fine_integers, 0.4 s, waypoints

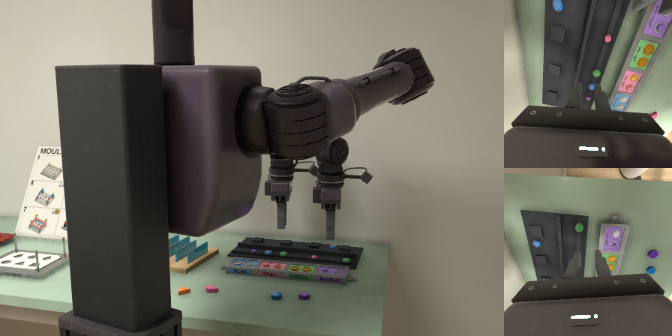R 523 -121 97, 0 0 -100, -94 -34 0, 26. L 544 26 97, 0 0 -100, -94 -34 0, 23. Base. Camera -696 -564 497, 86 47 -18, 48 -88 -1
52258,-12059,9687,-25727,18006,-33,2600,54369,2586,9667,-25723,17977,51,2300,0,0,0

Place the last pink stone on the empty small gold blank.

52258,-12059,9687,-25667,18083,-56,2600,54274,2578,9602,-25724,18075,-52,2300,0,13,-968
